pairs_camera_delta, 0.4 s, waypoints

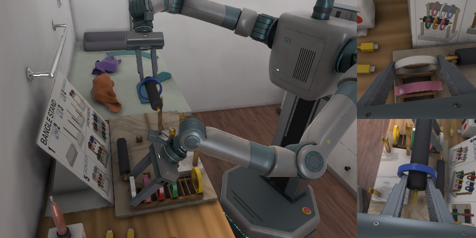R -102 -131 917, 11 99 -4, -97 10 -22, 35. L -136 210 794, -67 65 36, -24 -64 73, 79. Base. Camera 682, 4 -83 -56

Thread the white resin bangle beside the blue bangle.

R: position x=+0 y=+0 z=+0 rotation rx=+0.1 ry=-0.1 rz=-0.4 grip=-34 | L: position x=+1 y=-34 z=-20 rotation rx=+0.2 ry=+0.1 rz=-0.2 grip=-10 | base forward=+0 left=+0 turn_left=+0.0
